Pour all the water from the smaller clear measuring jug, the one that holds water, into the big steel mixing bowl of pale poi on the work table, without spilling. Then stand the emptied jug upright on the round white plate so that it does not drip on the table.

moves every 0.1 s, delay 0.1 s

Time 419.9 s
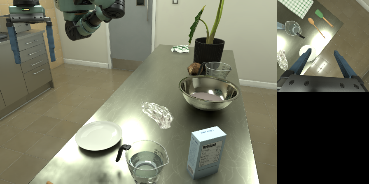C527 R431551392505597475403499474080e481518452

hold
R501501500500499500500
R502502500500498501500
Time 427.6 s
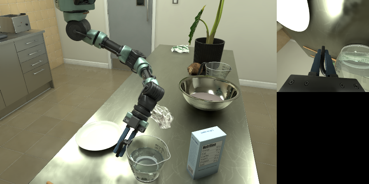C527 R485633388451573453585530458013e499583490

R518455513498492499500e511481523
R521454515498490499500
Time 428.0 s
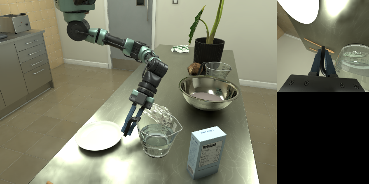C527 R493613393458573446590530470013e504575500

R528463520499487498500e504482527
R532469522499485499500e501485530
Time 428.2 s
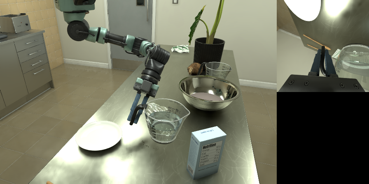C527 R499604397464574443593530479013e505571505

R535478525499483499500e498489531
R536487526499483498500e496493531
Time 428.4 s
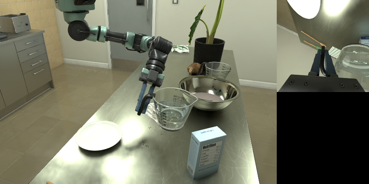C527 R506598403471573439595530491013e505568511

R536496527500483498500e494497529
R537502527500482498500e492500528
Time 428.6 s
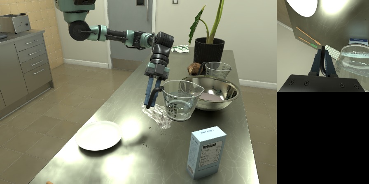C527 R514597409479573435595530503013e504566518

R537504527500482498500e491501526
R536504527500483498500e491501523
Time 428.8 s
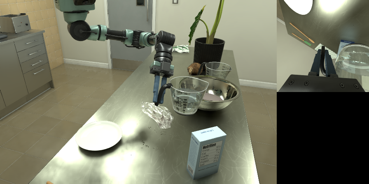C527 R523598415489573433594530517013e502566525

R537503528500483498500e491500521
R537503528500482498500e491499520
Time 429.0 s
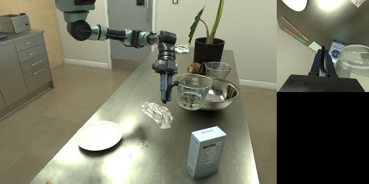C527 R531599421498573432591530529013e500567530

R537504528501482499500e492499517
R536503528500482500500e492499515
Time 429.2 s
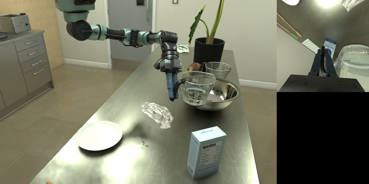C527 R539600427507573432586531542013e498567534

R535503528499482500500e492500514
R535503528499483501500e493501511
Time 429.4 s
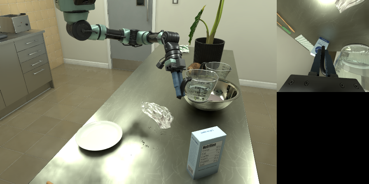C527 R547601433515573433578532553013e496567537

R534503527498484502500e494503508
R533503526497484503500e494505507
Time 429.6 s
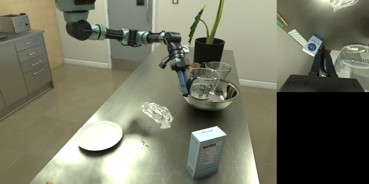C527 R555602439522572434570535562013e495568539

R532503526496483503500e495504506
R532503526496483503500e495503506
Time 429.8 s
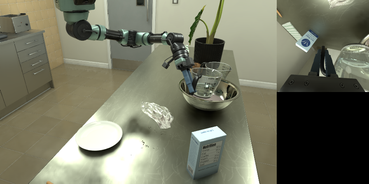C527 R562603445528571435560540569013e493570541

R529503524496485502500e496504504
R525503520496488501500e497503503
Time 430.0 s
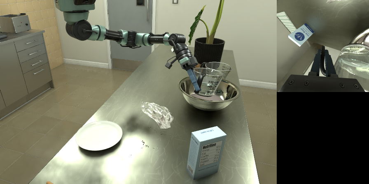C527 R569604451534569436550545574013e492571542

R517502514498492500500
R508501508500495500500
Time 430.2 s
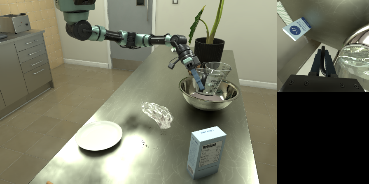C527 R574605455538567436543549576013e491572542

R503499503
hold
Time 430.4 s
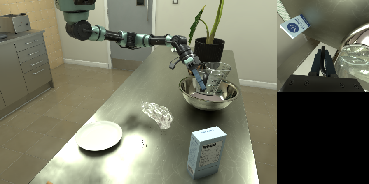C527 R575605456539567437540550577013e491572543

R500498500503500498500
hold
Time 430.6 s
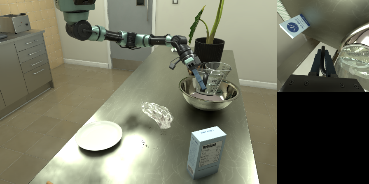C527 R575605456540567437540549577013e491572542

hold
hold
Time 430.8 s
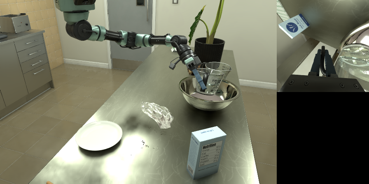C527 R575605456540567438540548578013e491572542

hold
hold
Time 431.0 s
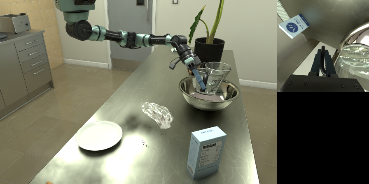C527 R575605456540567438540548578013e491572542

hold
hold
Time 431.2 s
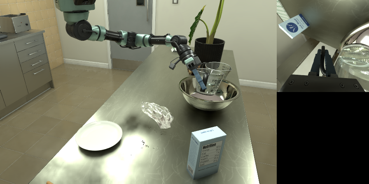C527 R575605456540567438540548578013e491572542

R500497501501500499500
R501495501499500500500
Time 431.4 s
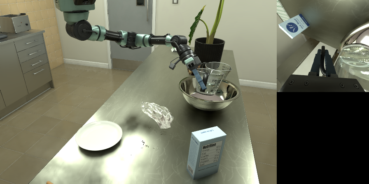C527 R575605456540567438540548578013e491572542

R504491502495498502500
R507487502491496504500
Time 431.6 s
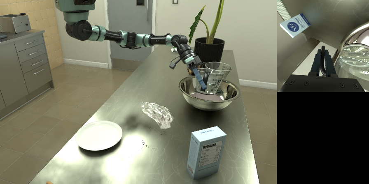C527 R576604456539566436539551576013e491572542

R510484503488495505500
R511484504487495506500
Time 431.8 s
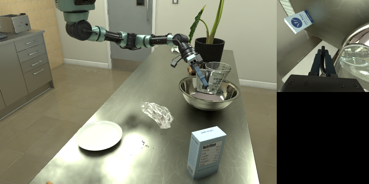C527 R578601456539561431534560573013e491573542

R511484506487496505500
R510486507488496504500
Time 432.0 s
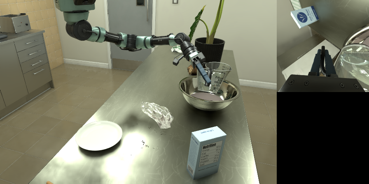C527 R580598457538555426528569566013e491575541

R509487507489496504500
R508488506490496504500
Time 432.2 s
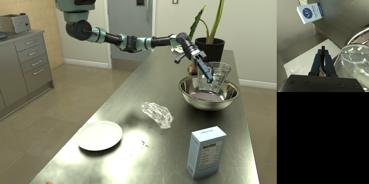C527 R583595459539549422523577559013e491577540

R507489506490496503500
R507490506491496503500
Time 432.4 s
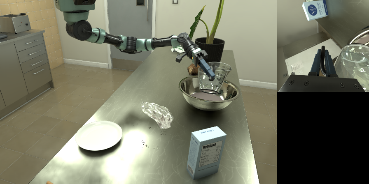C527 R584593460539543419519583553013e491579539

R507490506492497502500e500502499
R506491506492497502500e500502499
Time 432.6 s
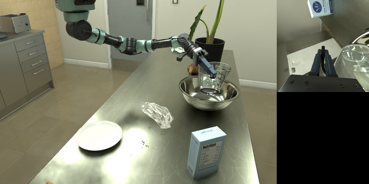C527 R586591461540538417515587547013e490580539

R506491507492497502500e499504499
R506491507492497502500e499504498
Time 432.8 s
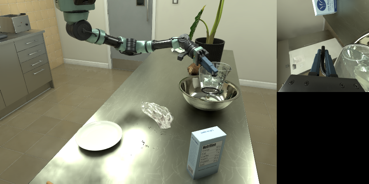C527 R587589463542532415513590541013e490581538

R506491508492497502500e499504498
R505492508492497502500e499505498
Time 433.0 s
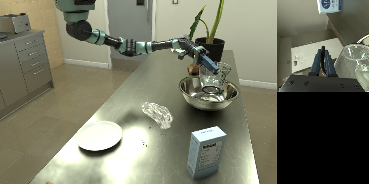C527 R589587465543526414510594533013e489583538

R506492508492497502500e499504498
R506491508492497502500e499503498
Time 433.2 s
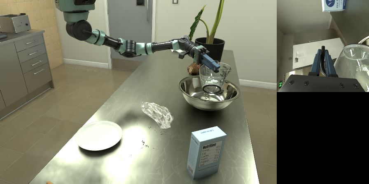C527 R590586466544522413508596528012e489584537

R505491509492497502500e499503499
R505491510492497502500e499504499
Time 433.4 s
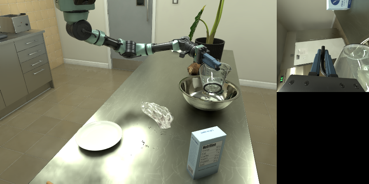C527 R591584468546517413505597522012e489584537

R505491510491497502500e499505498
R505491509491498502500e499503498
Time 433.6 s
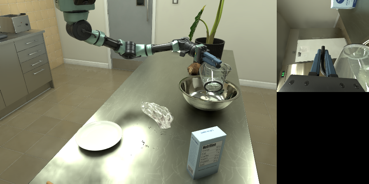C527 R593582470548512413503599515012e489585536

R505491510491497501500e499504498
R505491512491497501500e498505498
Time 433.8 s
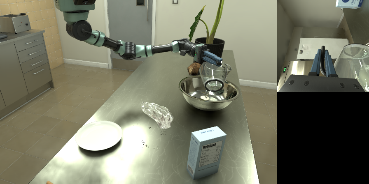C527 R594580472549506413502600508012e488586536

R505492513490497502500e498505498
R505492514489497502500e498506497
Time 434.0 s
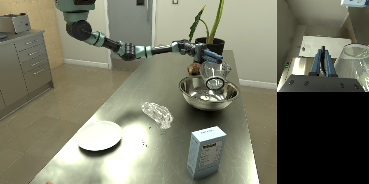C527 R595578475551500414501600500012e488587535

R505492515489496502500e497507496
R505492516488496501500e497507496
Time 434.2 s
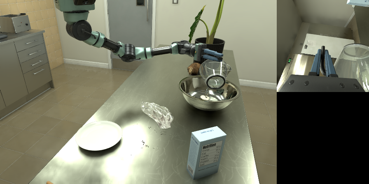C527 R596576479554492416499599489012e487589534

R505492518486496501500e497507496
R505491520486496502500e497508496
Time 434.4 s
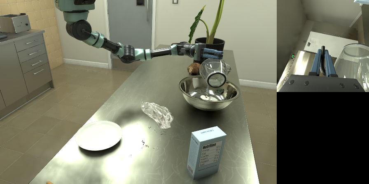C527 R597575482556485418499598482012e487590534

R504491520486496502500e498508496
R504492518487496501500e497507496
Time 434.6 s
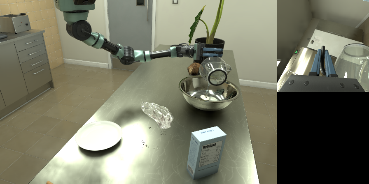C527 R598572486559478422498596471012e486592533

R503495512491498500500
R501497506496499500500
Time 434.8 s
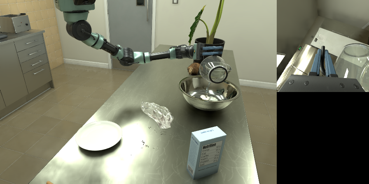C527 R599571491561470426499592461012e485593532

R500499502
R500500501499500500500
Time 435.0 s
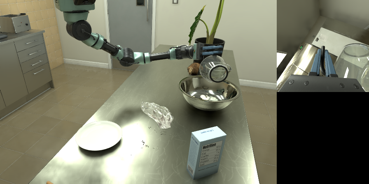C527 R599571491561470427499592461012e485594531

hold
hold
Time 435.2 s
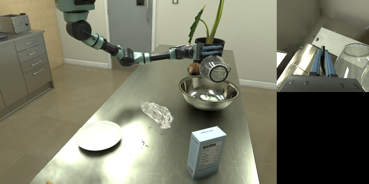C527 R599571491561469427499592460012e485594531

hold
hold
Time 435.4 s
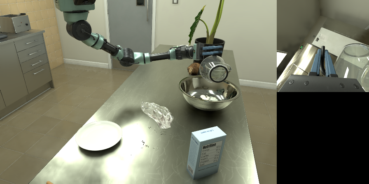C527 R599571491561469427499592460012e485594531

hold
hold
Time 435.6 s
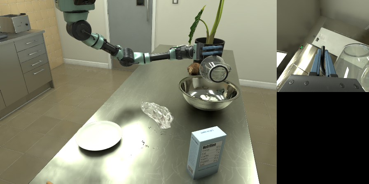C527 R599571491561469427499592460012e485594531

hold
hold
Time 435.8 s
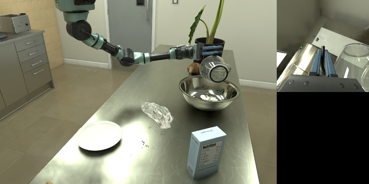C527 R599571491561469427499592460012e485594531

hold
hold
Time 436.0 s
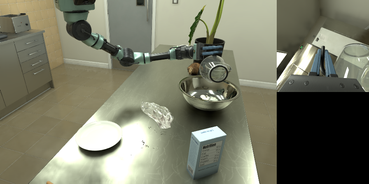C527 R599571491561469427499592460012e485594531

hold
R499500498501500500500
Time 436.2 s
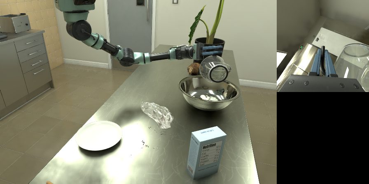C527 R599571491561469427499592460012e485594531

R499500495503501500500
R498502489507502500500
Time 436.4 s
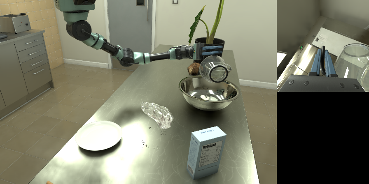C527 R599571491561470426498592461012e485594531

R496504482512504499500
R494504477515505498500
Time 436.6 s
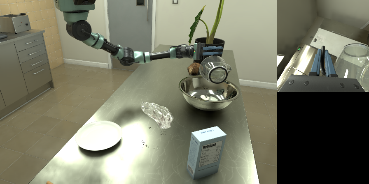C527 R599572488559475423498595468012e486593532

R493505476517505498500
R492505477517505498500
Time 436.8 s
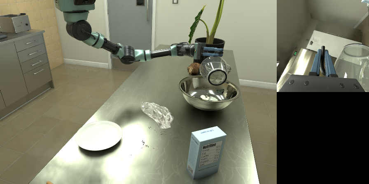C527 R597573481555487417498599483012e487590534

R490506477516506498500
R483508477515508497500e503489509
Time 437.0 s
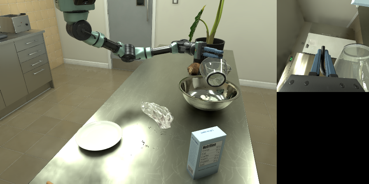C527 R595574477552494415499600493012e487589535

R476509477513511497500
R470511478511514497500
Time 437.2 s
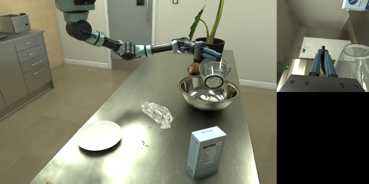C527 R591576472546503411501600504012e488587536

R467511477510515497500
R465511478509515496500
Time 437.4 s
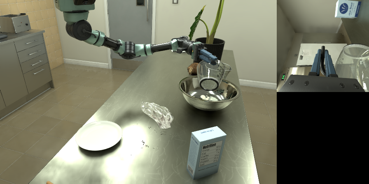C527 R584578467536509407504599512012e488586537

R464510480509515496500e499498503
R463511482509516496500e500497503
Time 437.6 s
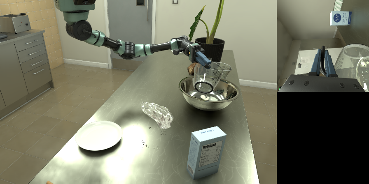C527 R576581462526515405509598518012e487586537

R464511483508516495500e501498501
R464512483508516494500
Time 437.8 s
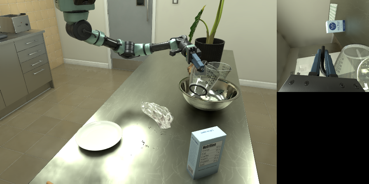C527 R568583458515521403514596523012e487585538

R464513483508516494500
R463513484507515493500
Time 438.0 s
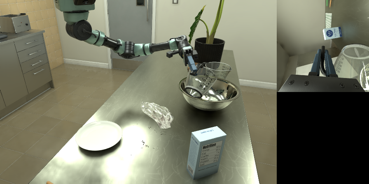C527 R560586454504526404522594527012e487586538

R463513486507515493500e499500501
R464513488507515493500e500498502
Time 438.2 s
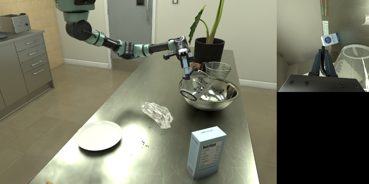C527 R550590450493533406532590529012e487586538

R464513489506516492500
R464513490505516492500
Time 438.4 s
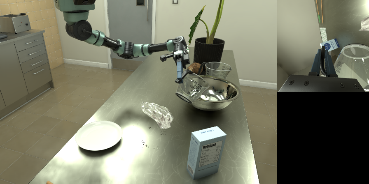C527 R544592448486537408538588529012e487586538

R463512490505515492500
R463512491505515491500e499500501
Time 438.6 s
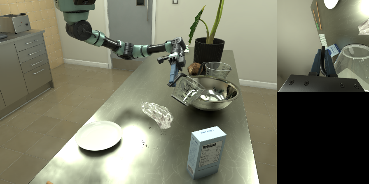C527 R536595445477542412547584527012e487587538

R464512493504516491500e499500501
R464512494503516491500e499502500
